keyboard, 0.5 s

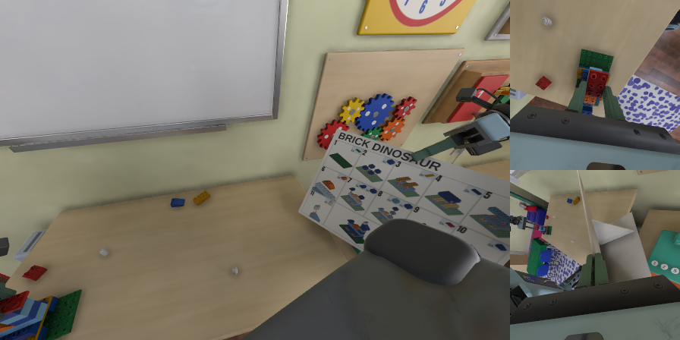R 400 244 340, -72 68 10, 56 50 67, 3. L -507 422 82, 1 100 -1, 42 -2 -91, 31. Base. Camera 564, 0 65 76, 100 0 0

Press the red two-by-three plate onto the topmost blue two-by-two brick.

R> x3 L> z13
